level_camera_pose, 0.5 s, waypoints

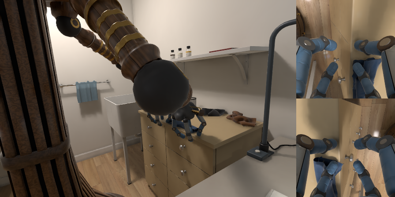R 195 334 720, 24 97 9, -94 20 27, 57, tips 0 -38 179, 38 0 178, 0 39 179, -40 0 179. L 65 334 960, 20 97 16, 24 -21 95, 58, tips 0 38 179, 38 0 179, 0 -39 179, -39 -1 179. Base. Camera 494, -1 18 98, 100 7 0
R549583430524597509406520527057t500500500i500500500m500500500r500500500 L516584490520597516524479595058t500500500i500500500m500500500r500500500 B500500500

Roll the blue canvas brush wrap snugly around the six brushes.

R549584430524597508406521528057i501500501r505497500 L516584490518597517524479595057r504502500
